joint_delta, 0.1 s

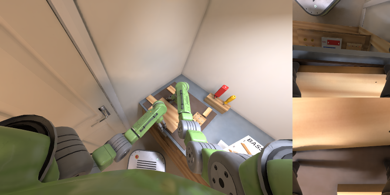R joints 1 19 17 57 38 -116 -7, 564 -208 16, -3 0 -100, 72 70 -2, 126, tips 10 -85 139, 18 89 137, -18 87 139, -18 -87 139. L joints -39 -15 52 56 37 -113 -56, 392 -48 16, 1 0 -100, 67 75 1, 126, tips 19 87 138, 18 -87 139, -18 -86 139, -18 88 138. Torso joints 827. Base. Camera 104 6 811, 55 5 -83, 10 -100 0

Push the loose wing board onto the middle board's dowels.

R492475503519501504493500t515498499i500498501m500501500r500499500 L499520498493499508494500t500500500i500501499m500498499r500498501
